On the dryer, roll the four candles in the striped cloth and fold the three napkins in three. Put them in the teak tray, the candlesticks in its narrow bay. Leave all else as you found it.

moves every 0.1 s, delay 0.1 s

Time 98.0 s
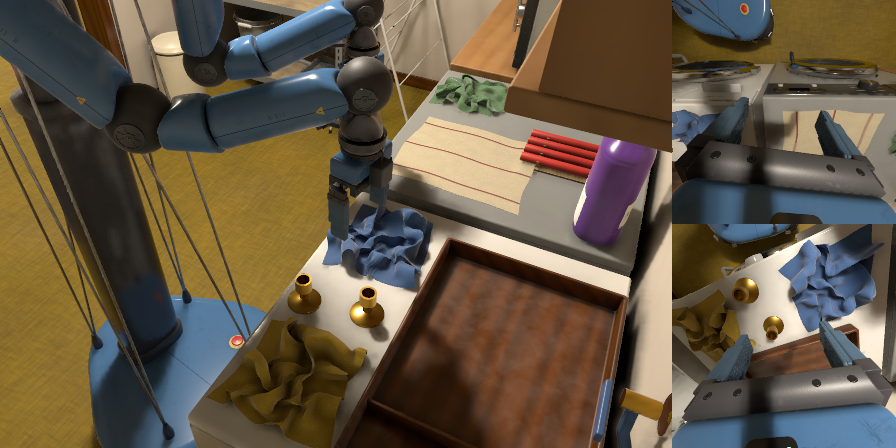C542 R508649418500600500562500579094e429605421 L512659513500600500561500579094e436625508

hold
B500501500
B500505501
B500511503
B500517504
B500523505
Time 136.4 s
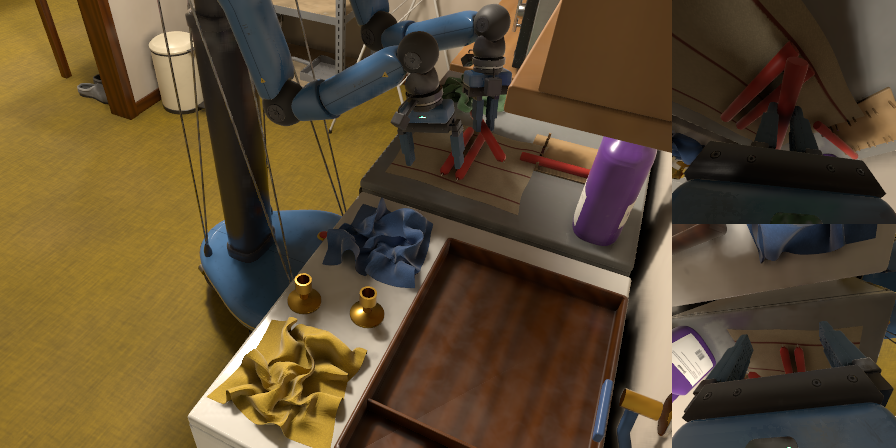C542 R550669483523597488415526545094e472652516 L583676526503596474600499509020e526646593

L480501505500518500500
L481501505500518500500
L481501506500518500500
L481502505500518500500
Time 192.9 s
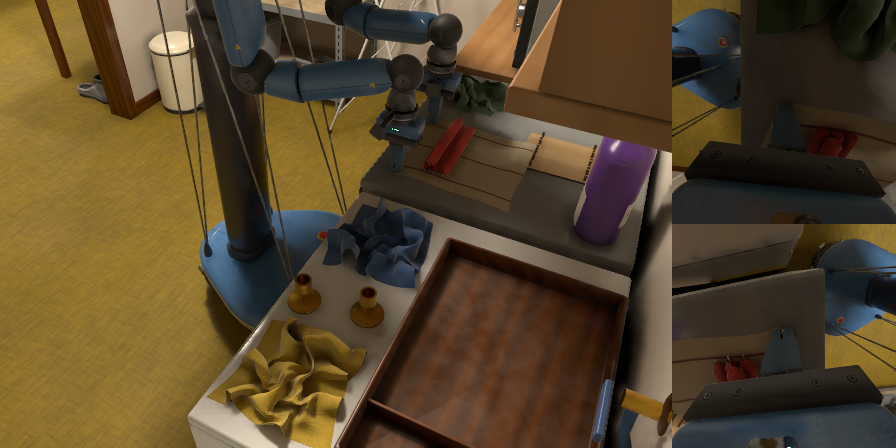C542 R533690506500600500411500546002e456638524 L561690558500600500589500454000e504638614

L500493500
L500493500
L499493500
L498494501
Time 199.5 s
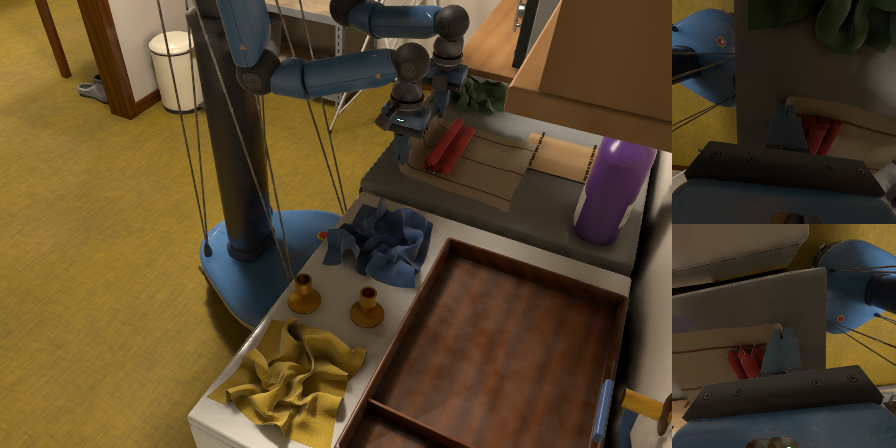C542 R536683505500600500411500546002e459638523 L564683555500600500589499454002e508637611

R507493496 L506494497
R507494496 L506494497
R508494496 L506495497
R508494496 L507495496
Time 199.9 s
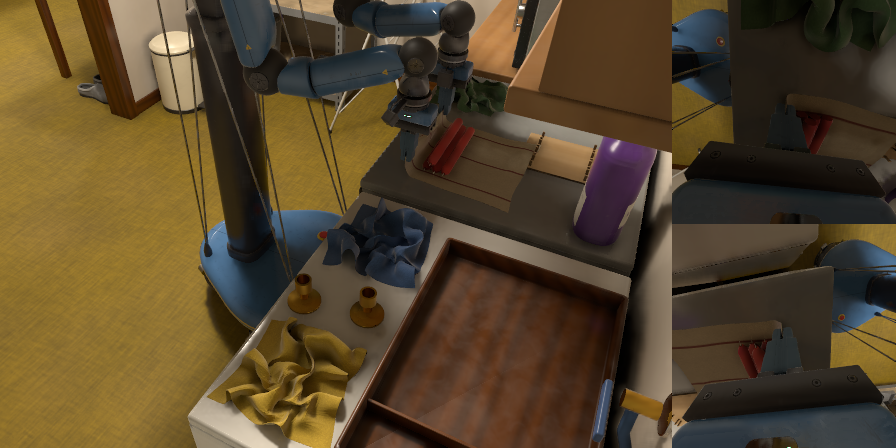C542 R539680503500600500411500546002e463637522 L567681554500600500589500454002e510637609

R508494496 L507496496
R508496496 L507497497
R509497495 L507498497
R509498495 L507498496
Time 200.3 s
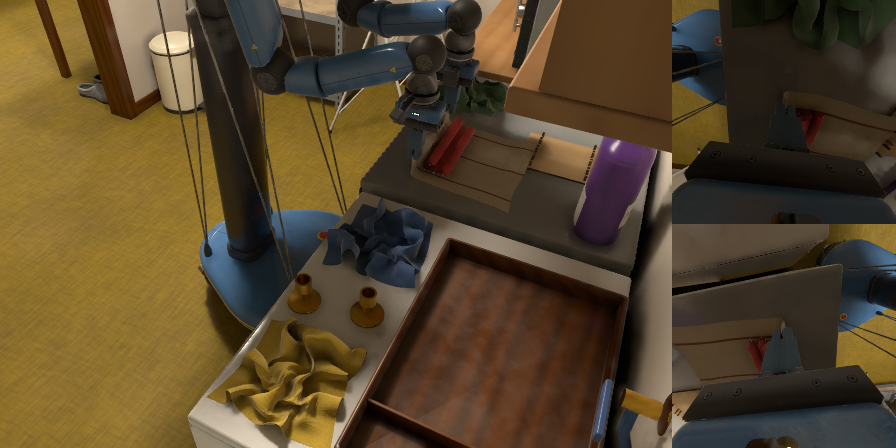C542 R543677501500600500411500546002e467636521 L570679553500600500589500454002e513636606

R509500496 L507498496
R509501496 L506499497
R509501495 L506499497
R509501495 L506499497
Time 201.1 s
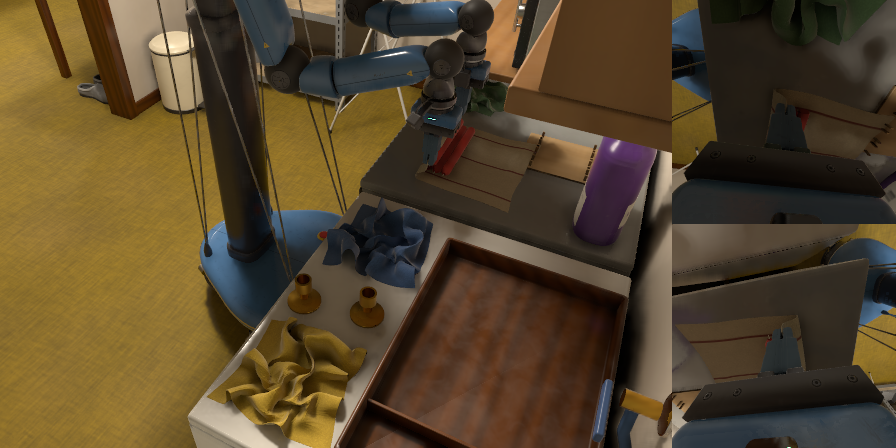C542 R550678497500600500411500546002e474634518 L575679550500600500589500454002e517634603

R501501499
L500500500
hold
hold
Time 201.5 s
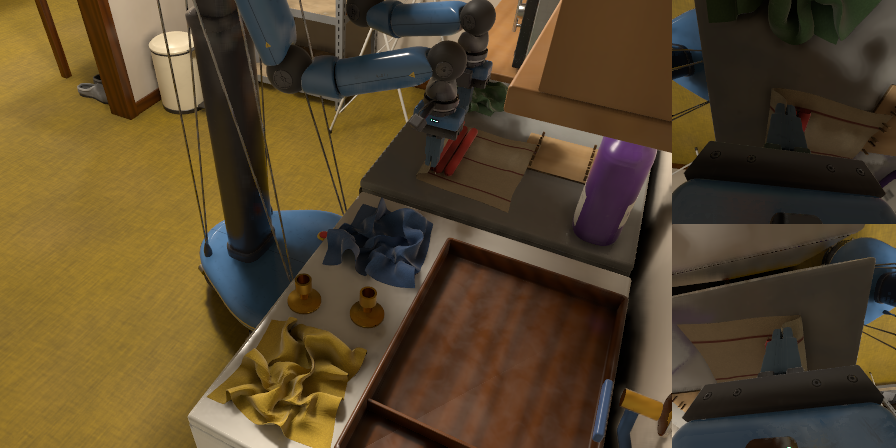C542 R551679497500600500411500546002e475634518 L576678549500600500589500454002e518634602

hold
hold
hold
R501500500
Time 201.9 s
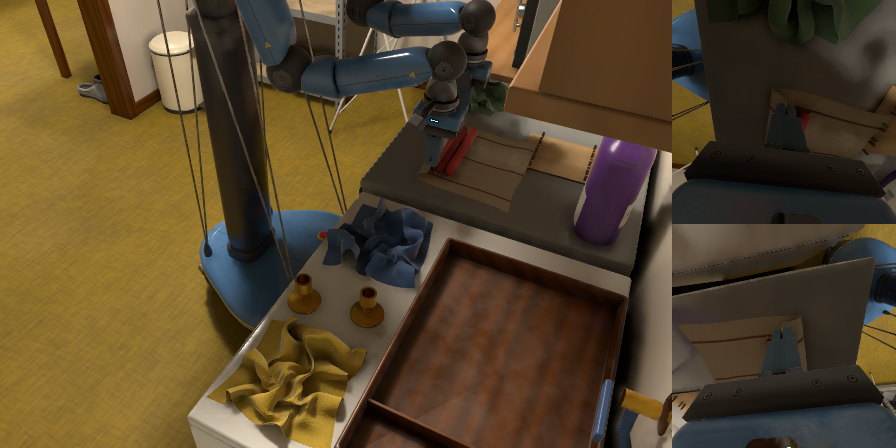C542 R551679497500600500411500546002e475634518 L576678549500600500589500454002e518634602

R501500499 L501500500
R502501498 L503500499
R503501498 L504500499
R503501498 L503500499
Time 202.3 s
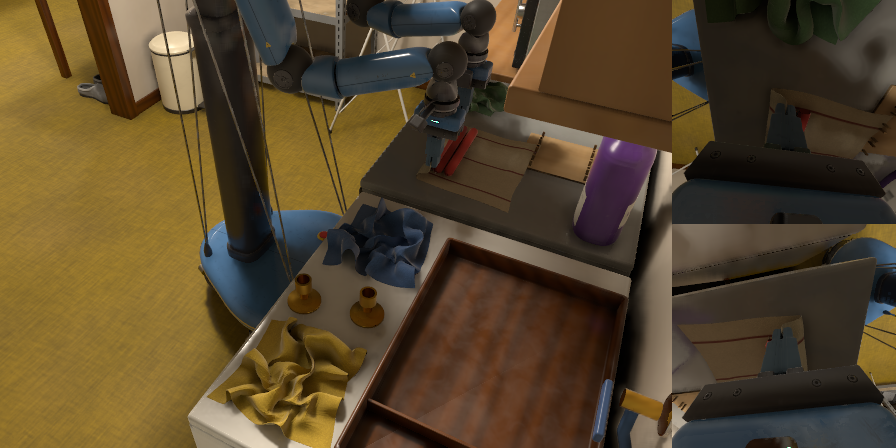C542 R552679497500600500411500546002e476634518 L577679549500600500589500454002e518634602

R503501498 L503500500
L502500500
R501500499
hold
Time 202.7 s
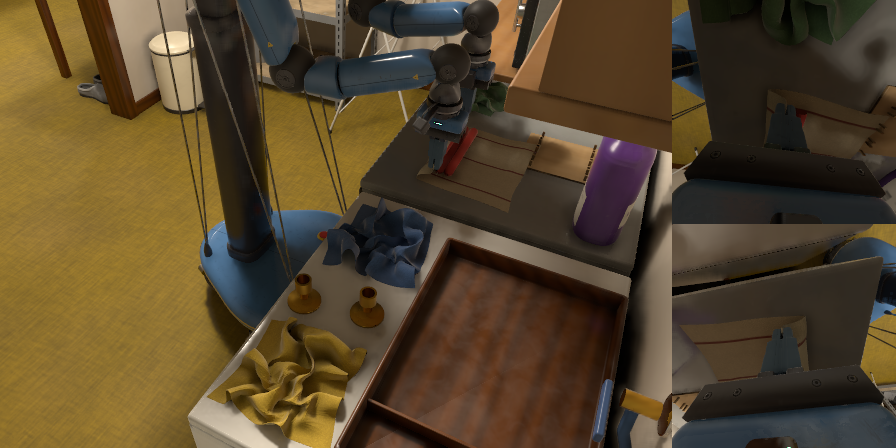C542 R553679496500600500411500546002e477634517 L578679549500600500589500454002e519634601

hold
hold
R501500500500500500514 L501500500500500500514
L502500499
R501500500 L502499499
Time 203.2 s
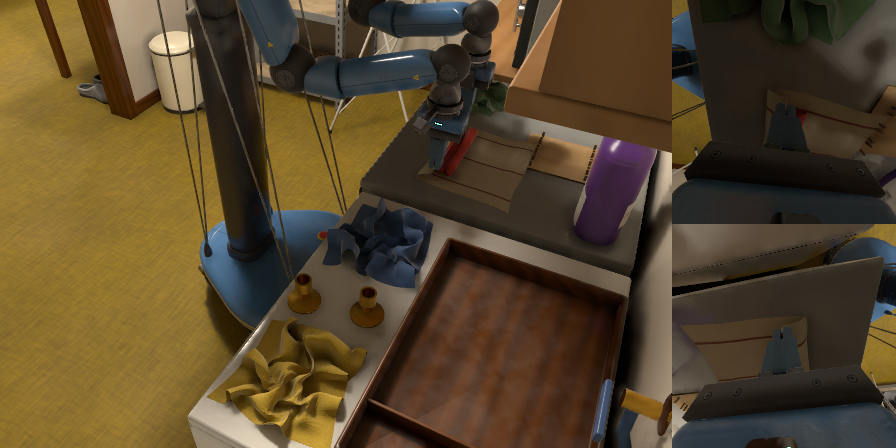C542 R553680496500600500411500546002e477633517 L578679549500600500589500454002e519634601

R501500499
R501499499
L500500500
hold
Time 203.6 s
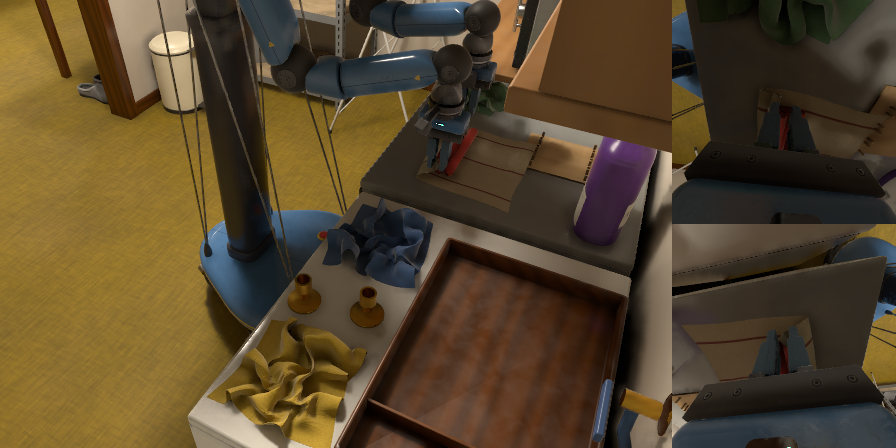C542 R554679495500600500411500546016e478633517 L579679549500600500589500454016e519633601

hold
hold
hold
hold
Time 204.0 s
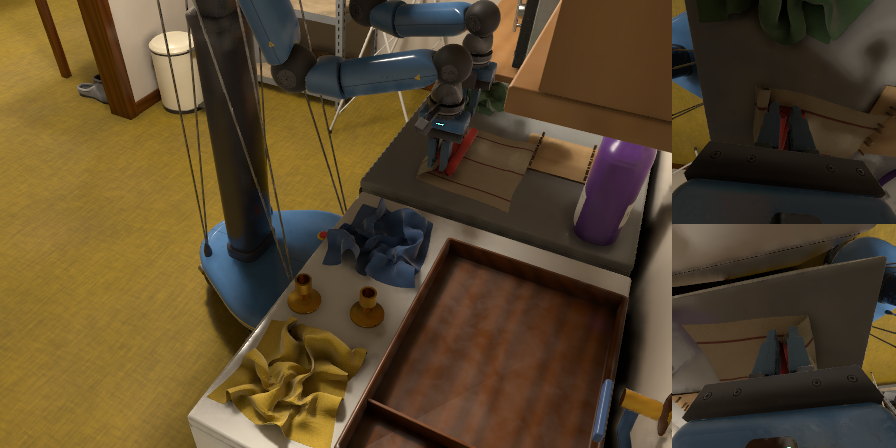C542 R554679495500600500411500546016e478633517 L579679548500600500589500454016e519633601

R502500499 L502499499
R505500498 L505499497
R507500496 L508500496
R509500495 L510501495
R510499495 L510499495
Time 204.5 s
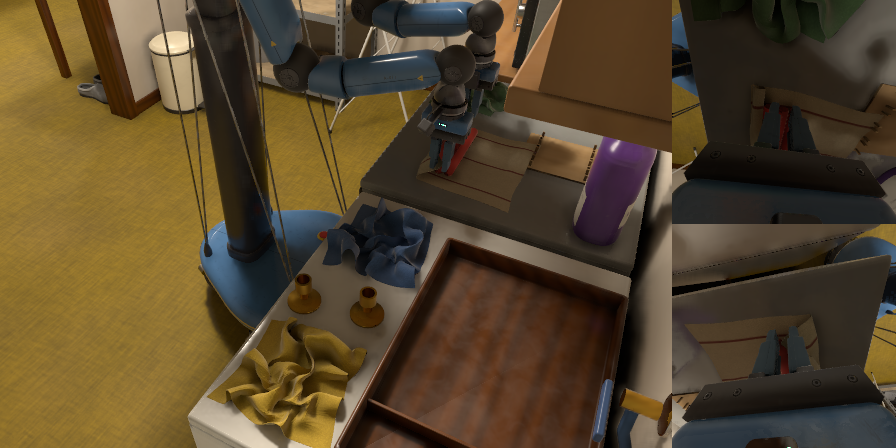C542 R555680494500600500411500546016e479633516 L581679547500600500589500454016e521633600

R510498495 L510498495
R509495495 L509495495
R508492496 L509492495
R507491496 L507491496
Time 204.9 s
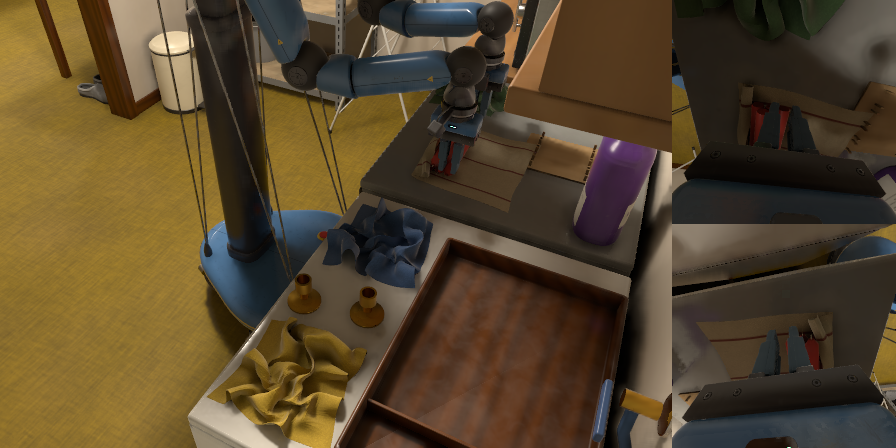C542 R560679492500600500411500546016e484631515 L585678545500600500589500454016e525631597

R506491497 L506491497
R504493498 L504493498
R502495499 L503495499
R501497499
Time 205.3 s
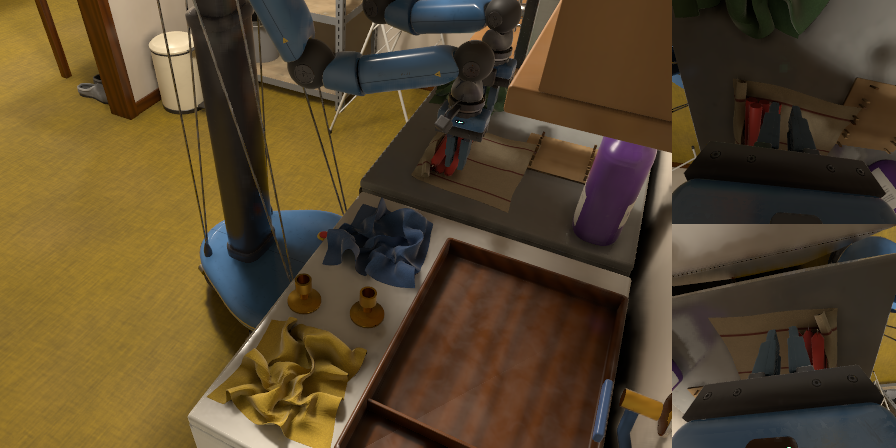C542 R562675491500600500411500546016e487629514 L588674544500600500589500454016e528629595

L500499500
hold
hold
R496500502500500500516 L496500502500500500516
R492500504 L492500505
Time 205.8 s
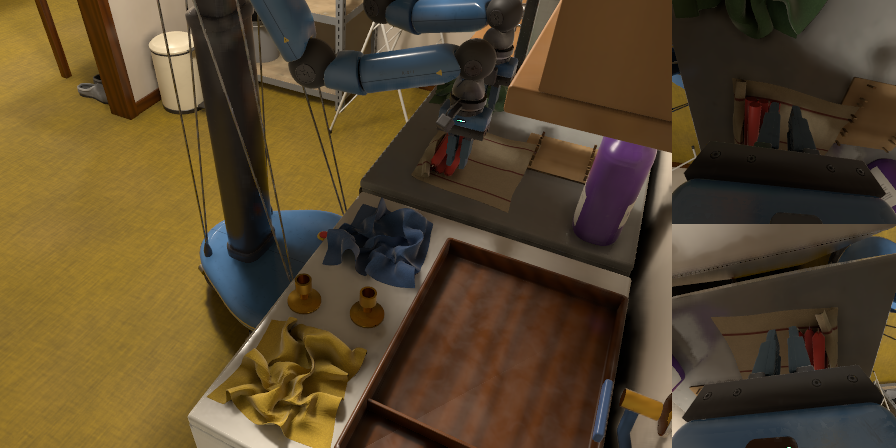C542 R563675490500600500411500546016e487629513 L588674544500600500589500454016e528629595

R488500506 L488500509
R486500507 L485500511
R485501508 L483501511
R485502508 L484502510
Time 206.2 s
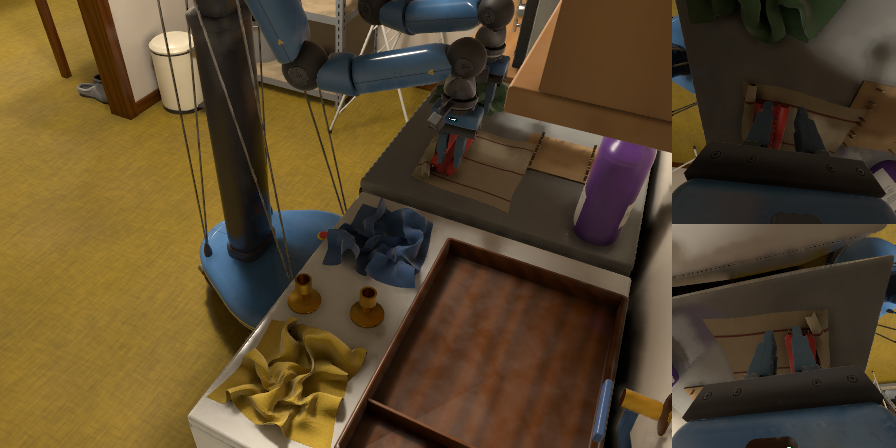C542 R558675493500600500411500546031e483631515 L584674547500600500589500454032e524631598

R487503507 L486503509
R488503505 L487503509
R489505504 L487505508
R490507504 L489507507
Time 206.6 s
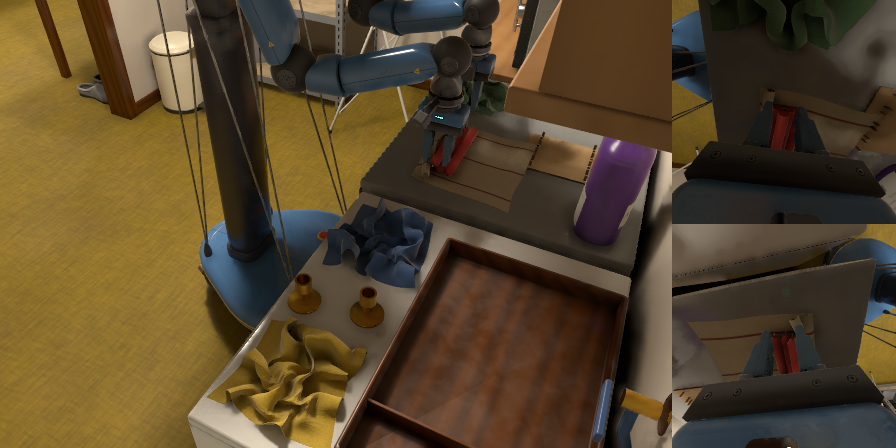C542 R552676496500600500411500546032e477633517 L577675551500600500589499454032e518634603

R492509504 L491510505
R494510503 L493512504
R496508502 L495510503
R497506501 L497507502
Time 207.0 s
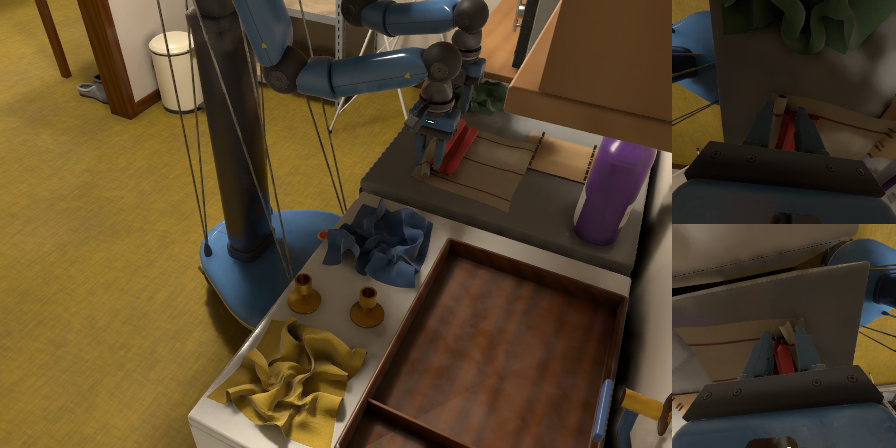C542 R549680497500600500411500546032e473635518 L573679553500600500589500454032e514636606

L499504501
hold
hold
hold
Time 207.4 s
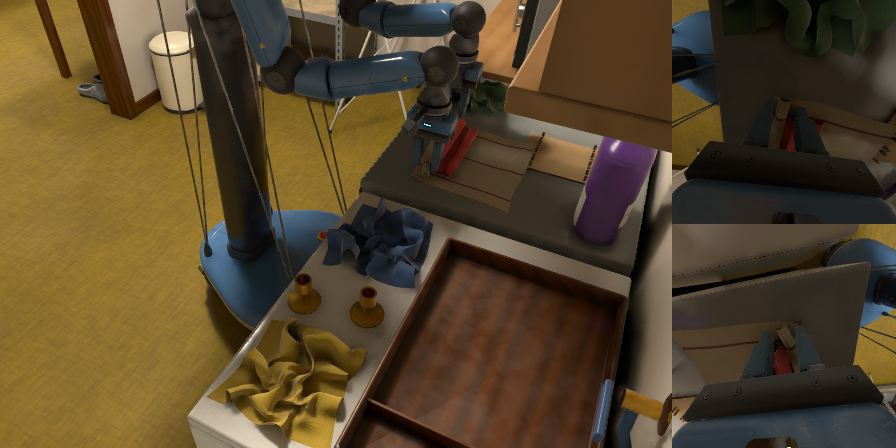C542 R548681497500600500411500546032e472635519 L572681554500600500589500454032e513636607

R500501500 L500501500500500500495
R499503500 L500503500
R499505500 L500504501
R499505500 L500506501
R499506500 L500507501
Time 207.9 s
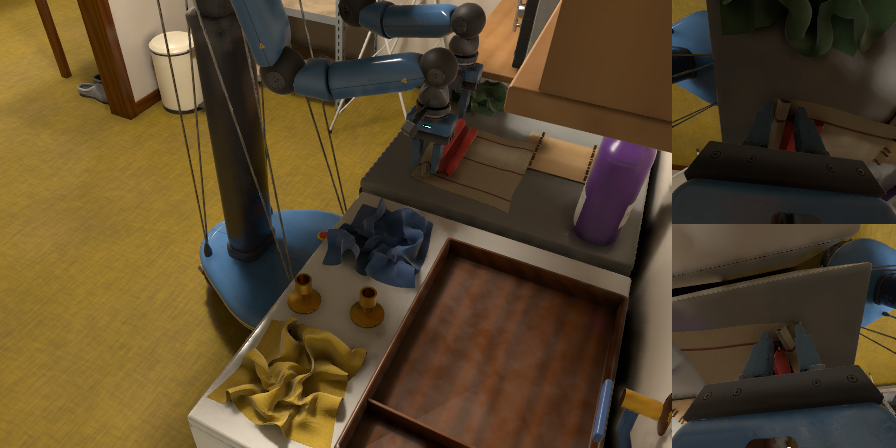C542 R548682497500600500411500546032e471635519 L572682554500600500589500454030e513636607

R499507500 L499507500
R500507500 L499507500
R500506500 L500508500
R500505500 L500507500
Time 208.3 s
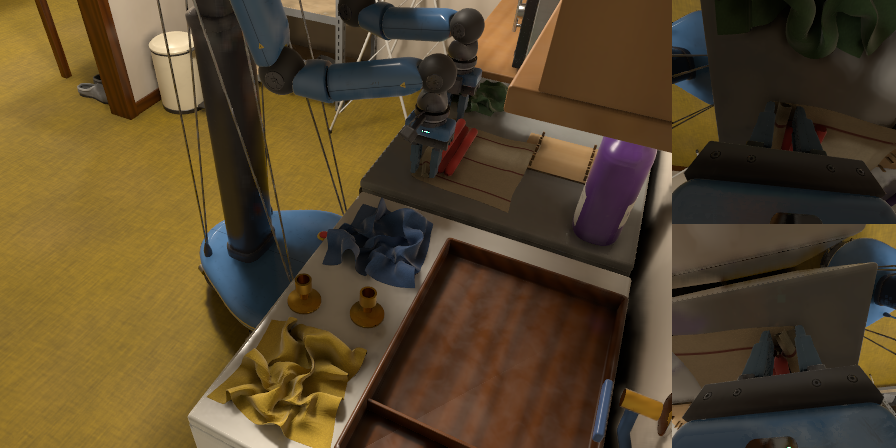C542 R548685497500600500411500546032e471635519 L572686554500600500589500454027e513636607

R500505501 L500505500
R500504501 L500504500
L500503500
hold
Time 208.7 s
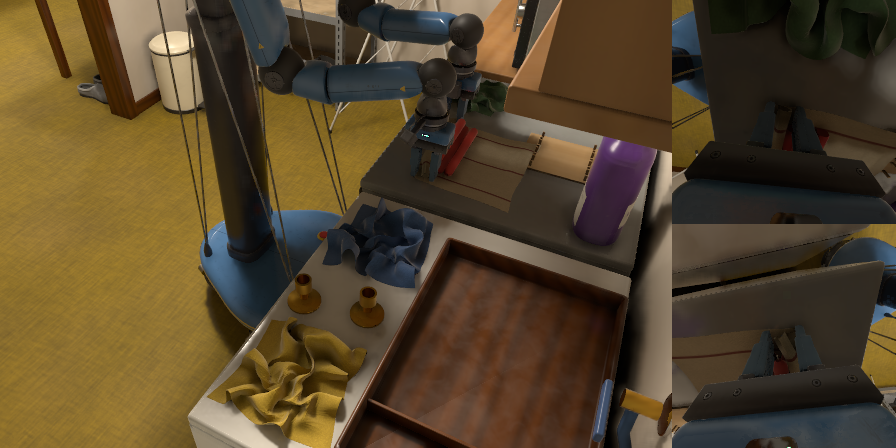C542 R548688498500600500411500546032e471635519 L572688554500600500589500454027e513636607

R500500500
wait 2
R500500500500500500497 L500500500500500500497
R500500500500500500496 L500500500500500500496
hold
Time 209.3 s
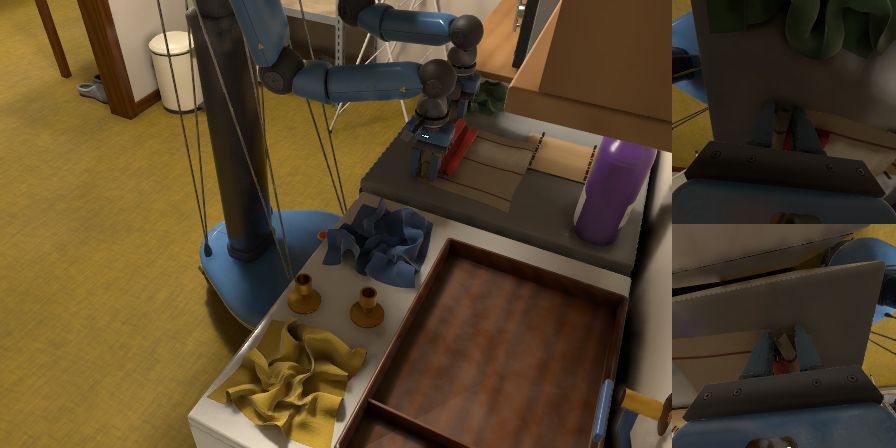C542 R548688498500600500411500546032e471635519 L572689554500600500589500454027e513636607

R500499500500500500497
hold
R500499500500500500497 L500499500500500500497
hold
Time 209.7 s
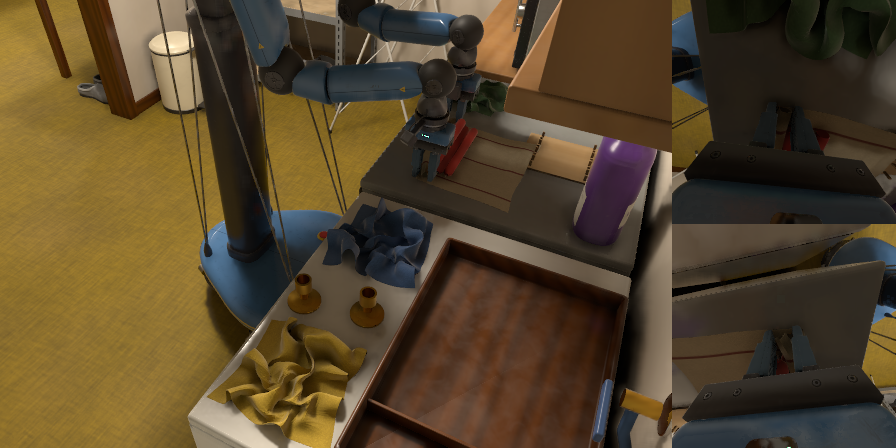C542 R548688498500600500411500546022e471635519 L572689554500600500589500454020e513636607

R500500500500500500497 L500500500500500500497
hold
R499500500500500500497 L500500500500500500497
hold
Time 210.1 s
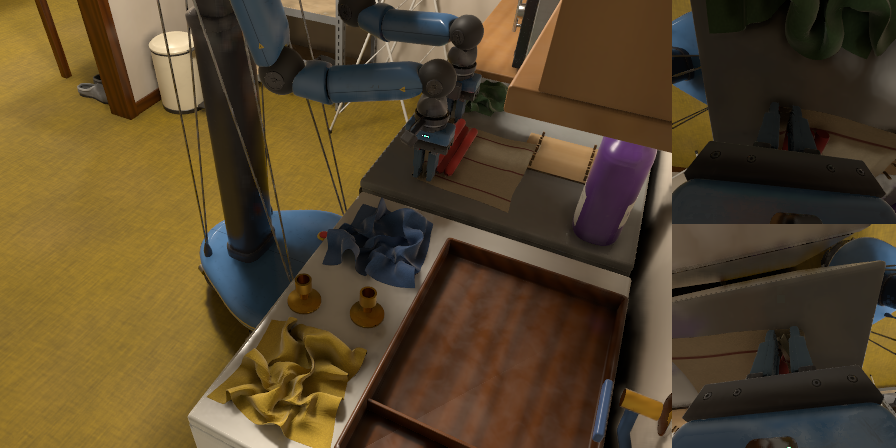C542 R548688498500600500411500546016e471635519 L572689554500600500589500454014e513636607

R500500500500500500497 L500499500500500500497
hold
R500499500500500500497 L500500500500500500497
hold
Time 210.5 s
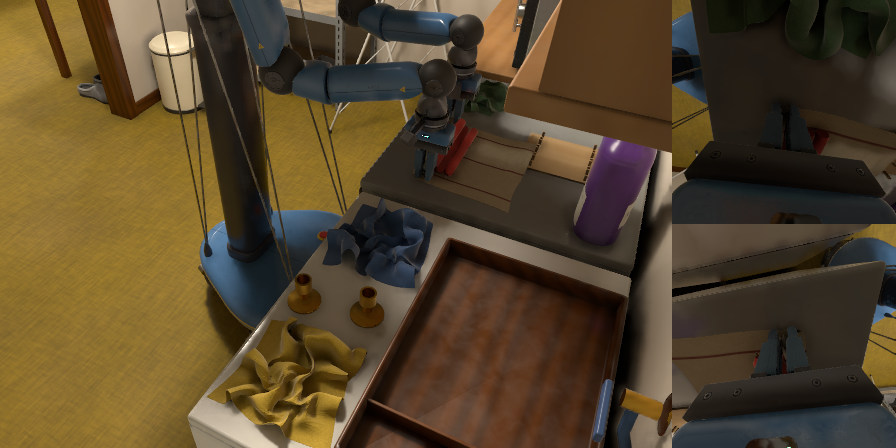C542 R548688498500600500411500546010e471635519 L572689554500600500589500454008e513636607

R500500500500500500497 L500500500500500500497
hold
R500500500500500500497
hold
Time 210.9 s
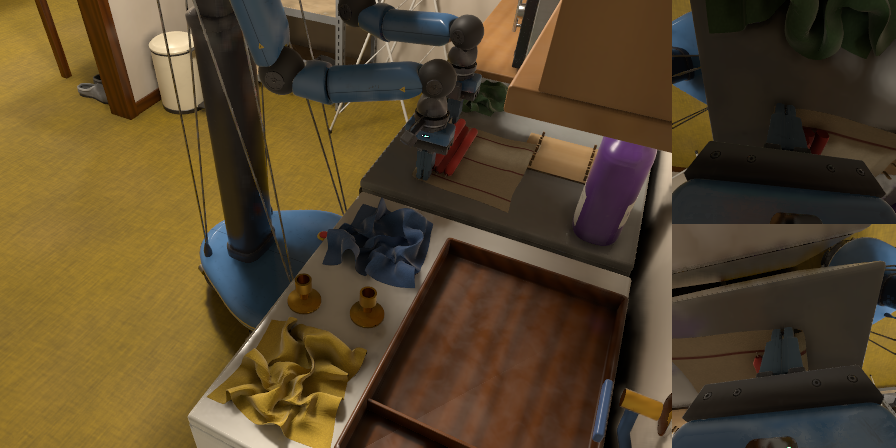C542 R548688498500600500411500546002e471635519 L572689554500600500589500454002e513636607

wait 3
R500499500500500500508
hold
R500500500
L501500500
hold
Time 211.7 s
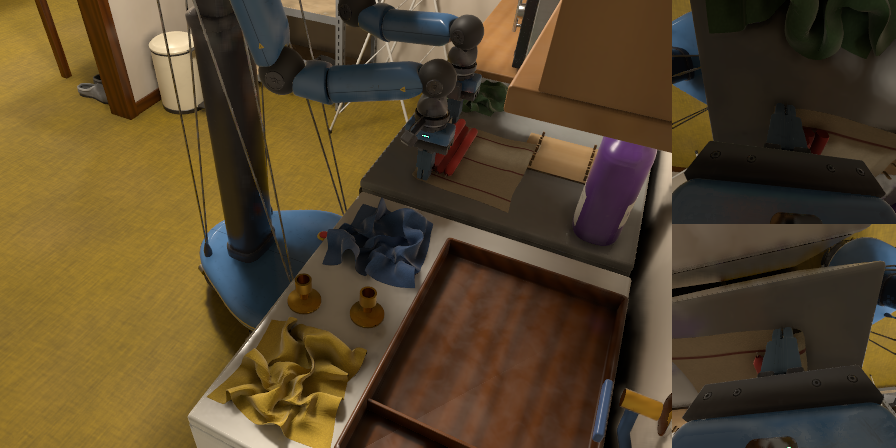C542 R548688498500600500411500546002e471635519 L572689554500600500589500454002e513636607

hold
L501499499
hold
hold
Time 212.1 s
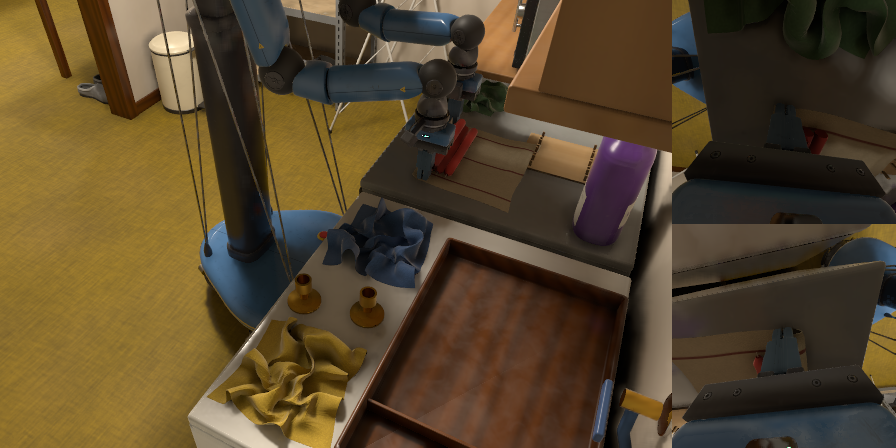C542 R548688498500600500411500546002e471635519 L573689554500600500589500454002e513636607

L500500500
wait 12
R499498500500500500504 L500498500500500500497
R498496501 L499496501
R498494501 L499494501
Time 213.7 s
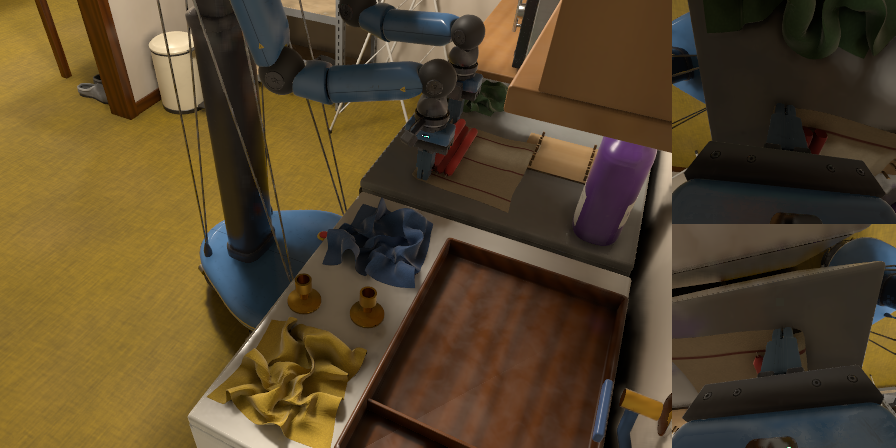C542 R548688498500600500411500546002e471635519 L573688554500600500589500454002e513636607

R497492502 L499493501500500500504
R497491502 L499492500
R497491501 L499492500
R497491501 L500492500
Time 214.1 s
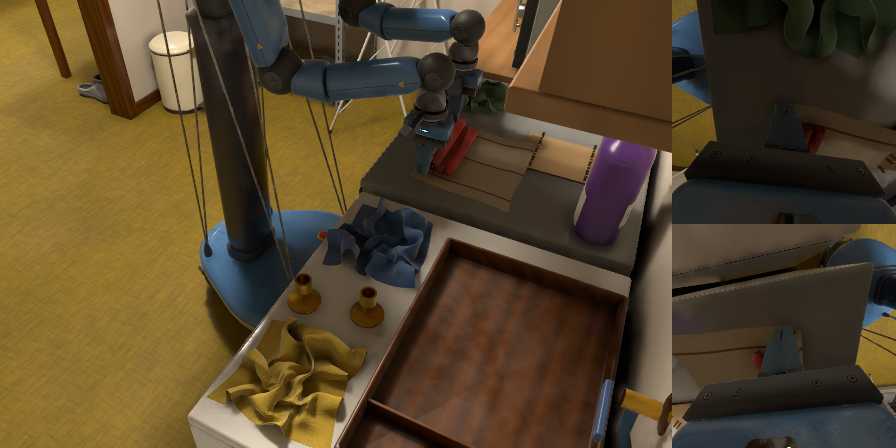C542 R547684498500600500411500546002e470636519 L573686554500600500589500454002e513636607

R498490501 L500491500
R498490501 L500491500
R499491501 L500492499
R499492501 L501493499
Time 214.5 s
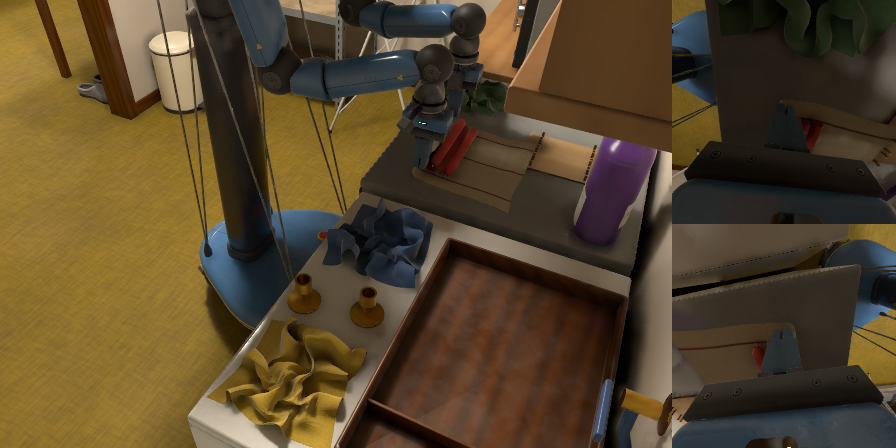C542 R546680499500600500411500546002e470636519 L573682554500600500589500454002e513636607

R499492501 L501494499
R499494501 L501495499
R499496501
L500499500
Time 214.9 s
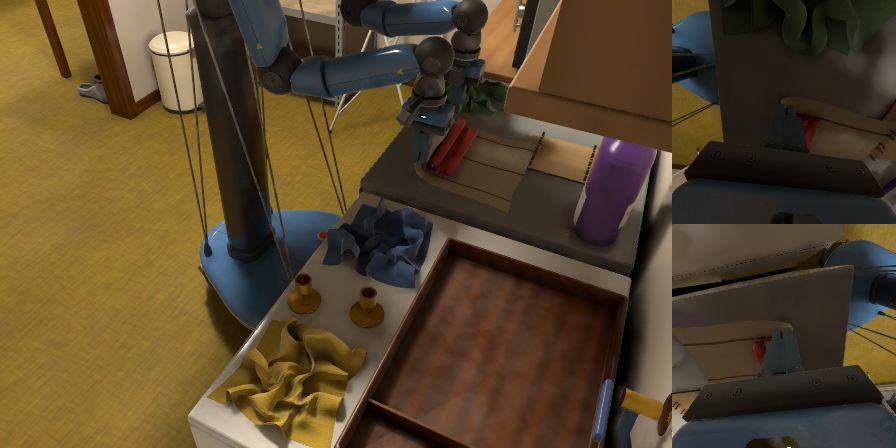C542 R545677499500600500411500546002e470636519 L573679554500600500589500454002e514636606

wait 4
L500499500
R501499499
R502498499 L501498500
R502498499 L502497499
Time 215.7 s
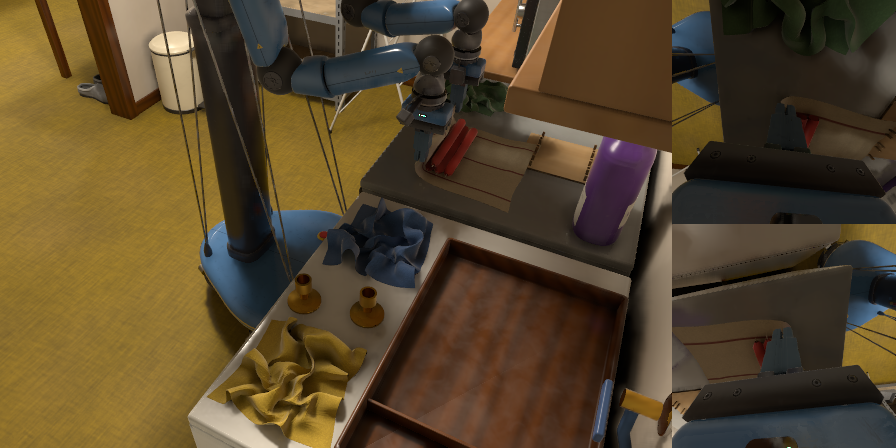C542 R545677499500600500411500546002e470636519 L573679553500600500589500454002e514635606

R501498499 L502497499
R501497499 L502498499
R502497499 L502498499
R502497499 L502497499
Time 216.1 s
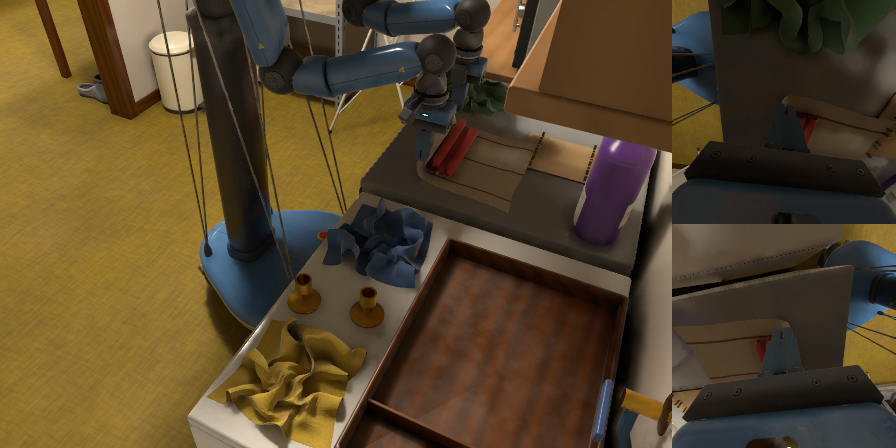C542 R546676498500600500411500546002e471635519 L574678553500600500589500454002e515635605

R502497499 L502497499
R502497500 L501497499
R502498500 L501497499
R501498499 L502497499
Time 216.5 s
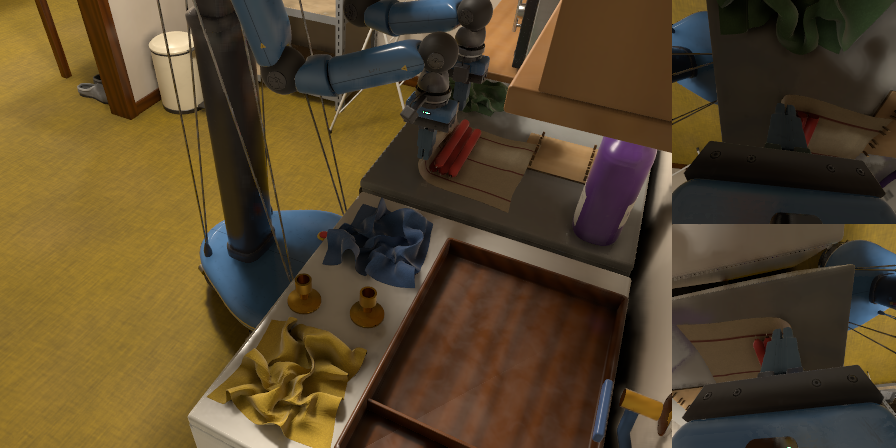C542 R547675498500600500411500546002e472635519 L575677553500600500589500454002e516635604

R501497499 L502498499
R502497499 L501498499
R502498499 L501497499
R501498499 L502497499
